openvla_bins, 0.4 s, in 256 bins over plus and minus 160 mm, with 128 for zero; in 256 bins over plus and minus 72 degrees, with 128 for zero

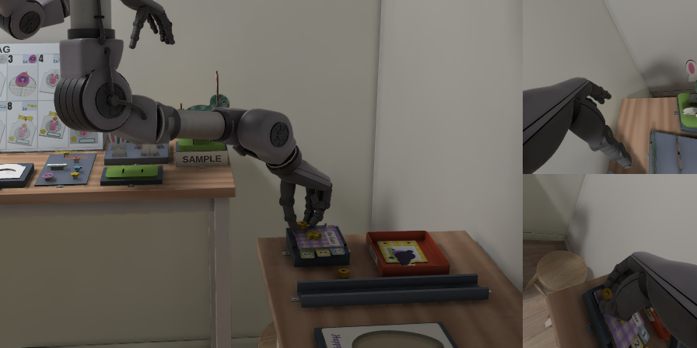R 76 90 1538, 0 96 30, 75 -20 64, 25, tips 15 27 124, 22 67 125, 5 66 125, -11 40 64, -27 38 57. L -287 -345 2127, 0 95 31, -73 21 -65, 96, tips 15 12 123, 26 -105 124, 5 -106 125, -16 -106 122, -40 -102 103. Base. Camera 609, 0 -95 -31

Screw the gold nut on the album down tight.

128 128 127 128 50 102 65 128 128 128 128 128 128 128 128 128 128 128 128 128 128 129 128 128 128 128 128 128 255 128 128 128 128 128 128 128 128 128 128 128 128 128 128 128 128 128 128
